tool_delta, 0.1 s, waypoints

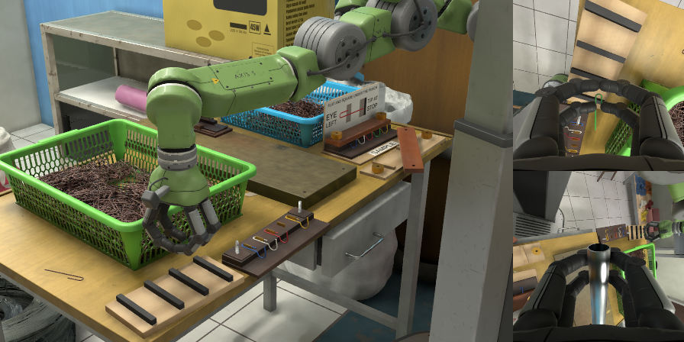R 191 341 1326, -16 77 -62, -65 -55 -52, 0, tips 18 -6 146, 18 2 144, -18 4 145, -18 -4 145. L -125 547 918, -1 100 -2, -90 0 44, 0, tips 18 7 130, 18 -6 130, -18 -10 131, -18 11 131. Base. Camera 621, 0 41 91, 100 1 0

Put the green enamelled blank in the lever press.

R501502499500500501500t500534476i500461466m500459465r500541466 L490505481500500518500t500499500i500502499m500504498r500495498 B500500500
